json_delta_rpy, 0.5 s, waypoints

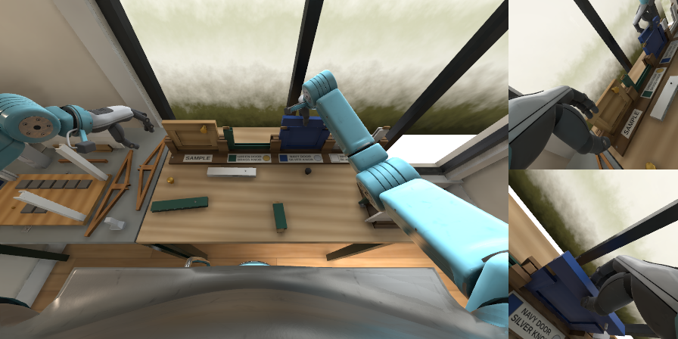R 643 -198 190, 2 -22 -97, 100 0 2, 13, tips 16 32 124, 25 60 125, 6 60 125. L 482 340 262, 19 -8 -98, -91 37 -20, 49, tips 15 -15 124, 24 -79 126, 6 -78 125. Base. Head 0 56. Camera 114 0 631, 56 0 -83, 0 -100 0

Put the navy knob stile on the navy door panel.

{"right": {"position": {"x": 0.2, "y": 1.5, "z": -4.8}, "rotation": {"roll": -2.5, "pitch": -2.8, "yaw": -0.7}, "grip": 0.00, "thumb": {"thumb_x": 2.7, "thumb_y": 23.1, "thumb_z": -8.1}, "index": {"index_x": -2.7, "index_y": -12.0, "index_z": -4.2}, "middle": {"middle_x": -0.8, "middle_y": -9.9, "middle_z": -4.6}}, "left": {"position": {"x": -0.1, "y": 0.0, "z": 0.0}, "thumb": {"thumb_x": 0.2, "thumb_y": -0.1, "thumb_z": 0.0}, "middle": {"middle_x": 0.0, "middle_y": 0.1, "middle_z": 0.0}}, "base": {"forward": 0.0, "left": -0.2, "turn_left": 0.0}}
